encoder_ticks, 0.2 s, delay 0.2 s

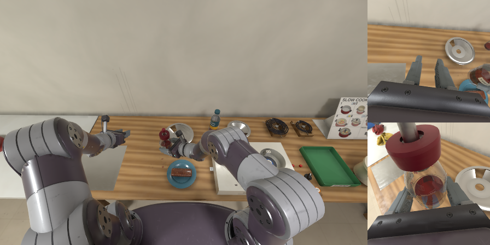R joints -22 12 81 66 137 45 18, 464 95 201, 49 73 -49, 82 -57 -3, 69. L joints 30 -10 66 95 114 32 34, 479 303 292, 76 -13 -64, -18 -98 -1, 31. Torso joints 877. Base. Head 0 49. Camera 22 3 890, 66 0 -75, 0 -100 0
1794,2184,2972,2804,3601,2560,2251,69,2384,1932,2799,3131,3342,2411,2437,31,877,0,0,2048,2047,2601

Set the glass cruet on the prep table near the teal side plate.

1796,2183,2972,2805,3600,2562,2251,59,2382,1931,2800,3131,3344,2409,2436,31,877,-1,51,2049,2047,2601
